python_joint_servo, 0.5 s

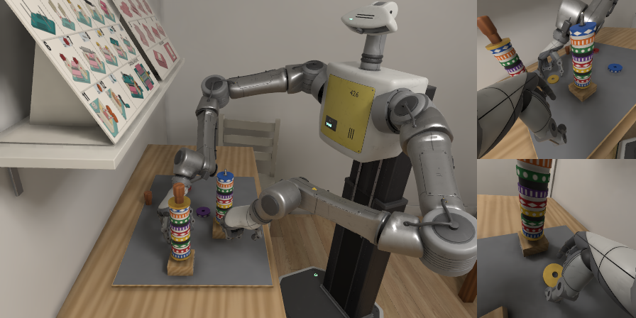R joints 75 37 -102 88 46 -24 83, 695 2 902, -17 30 -94, 93 38 -5, 46, tips 12 8 133, 16 93 134, 6 47 80, -11 43 71. L joints 41 60 -56 122 64 -49 36, 549 141 964, -24 -25 -94, -79 61 4, 38, tips 13 -13 128, 16 -89 130, 7 -47 80, -11 -44 71. Torso joints 815. Base. Camera 882 816 1569, -38 -82 -44, -92 40 5
right.servo_j([1.310, 0.644, -1.783, 1.538, 0.810, -0.412, 1.452])
right.gripper.move(0.046)
right.move_thumb(0.012, 0.008, 0.133)
right.move_index(0.016, 0.093, 0.134)
right.move_middle(0.006, 0.047, 0.080)
right.move_ring(-0.011, 0.043, 0.071)
left.servo_j([0.715, 1.045, -0.976, 2.134, 1.111, -0.862, 0.631])
left.gripper.move(0.038)
left.move_thumb(0.013, -0.013, 0.128)
left.move_index(0.016, -0.089, 0.130)
left.move_middle(0.007, -0.047, 0.080)
left.move_ring(-0.011, -0.044, 0.071)
torso.move(0.815)
base.move(0.000, 0.000, 0.000)

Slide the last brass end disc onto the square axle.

right.servo_j([1.280, 0.625, -1.785, 1.501, 0.764, -0.388, 1.473])
right.gripper.move(0.039)
right.move_thumb(0.013, 0.013, 0.128)
right.move_index(0.016, 0.088, 0.129)
right.move_ring(-0.011, 0.044, 0.071)
left.servo_j([0.714, 1.044, -0.977, 2.132, 1.110, -0.861, 0.630])
left.gripper.move(0.039)
left.move_thumb(0.013, -0.013, 0.129)
torso.move(0.816)
